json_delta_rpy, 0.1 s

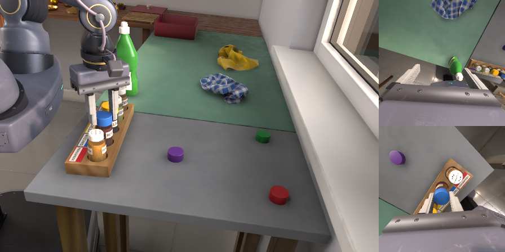R 335 -252 897, 0 0 -100, -87 -50 0, 37. L 451 157 1111, 0 0 -100, 0 -100 0, 110. Base. Camera 415 -882 1259, 15 84 -52, 99 -13 8

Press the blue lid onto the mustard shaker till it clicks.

{"right": {"position": {"x": -0.7, "y": 0.2, "z": -1.0}, "grip": 0.49}}
